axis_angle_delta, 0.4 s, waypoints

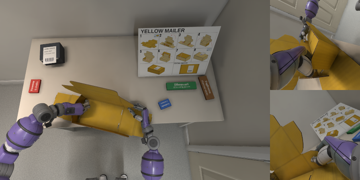R 560 -175 848, 51 83 -20, 84 -45 30, 0, tips 16 40 124, 21 53 126, 4 50 122, -12 50 120. L 579 95 838, 56 -11 -82, 20 98 0, 0, tips 17 -48 117, 21 -58 123, 4 -62 123, -13 -64 122. Base. Camera 369 -189 1721, 32 -1 -95, 0 -100 1

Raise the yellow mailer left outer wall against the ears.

right position: 0.0 -0.1 -0.3; rotation: -0.51 0.11 -0.85 0.1; thumb: -0.3 3.0 -1.6; index: -0.2 -2.2 -1.1; middle: 0.1 -0.7 -0.4; ring: 0.0 -0.1 0.0
left position: 0.2 0.5 -0.1; rotation: -0.12 -0.89 0.43 0.1; gripper: 0.4; thumb: -0.1 0.4 0.3; index: 0.0 0.2 0.1; middle: 0.0 0.2 0.1; ring: 0.0 0.6 0.0
base: 0.0 0.0 0.0
